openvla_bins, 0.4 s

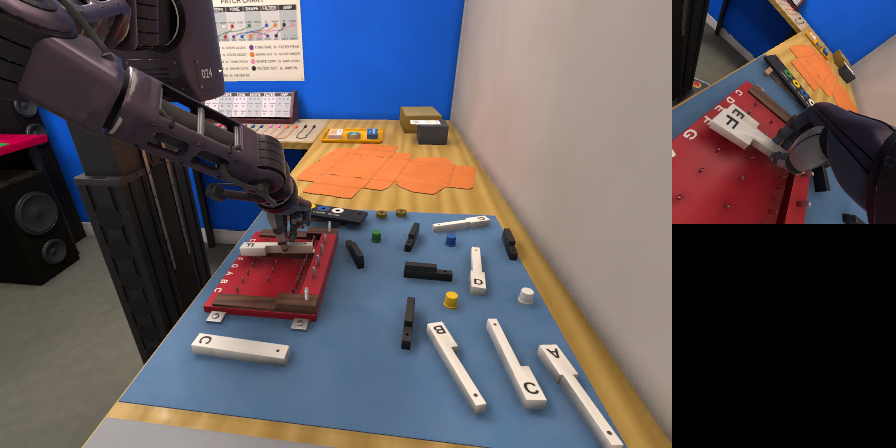R -89 32 642, 3 88 47, 18 -46 87, 8, tips 13 29 105, 20 49 106, 6 50 105, -9 36 47, -18 35 43. Base. Camera 374, -2 -89 -46

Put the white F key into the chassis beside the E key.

128 134 131 128 130 129 0 128 128 128 128 128 128 128 128 128 128 128 128 128 128 128 128 128 128
